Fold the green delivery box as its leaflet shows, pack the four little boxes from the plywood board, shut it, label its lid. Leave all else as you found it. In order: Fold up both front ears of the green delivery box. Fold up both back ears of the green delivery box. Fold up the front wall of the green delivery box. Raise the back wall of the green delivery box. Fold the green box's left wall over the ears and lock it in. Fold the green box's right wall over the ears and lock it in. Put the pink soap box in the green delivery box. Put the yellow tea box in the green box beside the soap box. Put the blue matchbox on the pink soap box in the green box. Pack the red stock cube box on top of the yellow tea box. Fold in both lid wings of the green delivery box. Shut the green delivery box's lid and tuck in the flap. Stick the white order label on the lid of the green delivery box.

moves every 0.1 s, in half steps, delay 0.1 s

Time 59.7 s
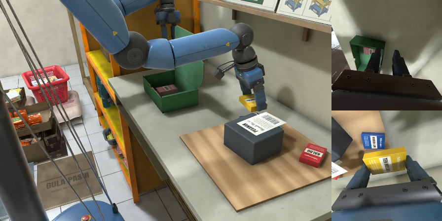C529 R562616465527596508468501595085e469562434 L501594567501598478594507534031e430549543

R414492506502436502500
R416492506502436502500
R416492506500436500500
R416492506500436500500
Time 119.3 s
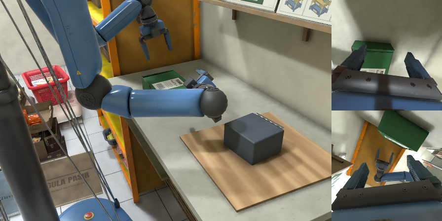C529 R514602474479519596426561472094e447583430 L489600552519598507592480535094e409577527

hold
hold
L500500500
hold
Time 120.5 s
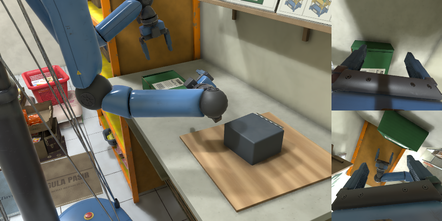C529 R514602474479519596426561472094e447583430 L489600552519598507592480535094e409577527

done
